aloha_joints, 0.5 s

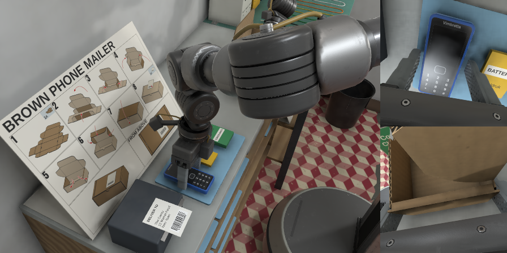R joints 62 40 -96 97 -30 5 49, 474 -94 875, 2 73 -68, 100 -3 0, 105. L joints 85 50 -116 93 -65 -10 133, 485 435 877, 0 12 -99, -1 -99 -12, 63. Torso joints 831. Base. Camera 281 895 1524, 29 -65 -70, -90 -43 2
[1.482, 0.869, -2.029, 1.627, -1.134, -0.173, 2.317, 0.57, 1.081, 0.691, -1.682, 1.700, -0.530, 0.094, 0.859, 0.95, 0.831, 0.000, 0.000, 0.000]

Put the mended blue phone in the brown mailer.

[1.539, 0.880, -2.049, 1.669, -1.160, -0.153, 2.344, 0.36, 1.081, 0.694, -1.681, 1.703, -0.529, 0.094, 0.859, 0.88, 0.830, 0.000, 0.000, 0.000]
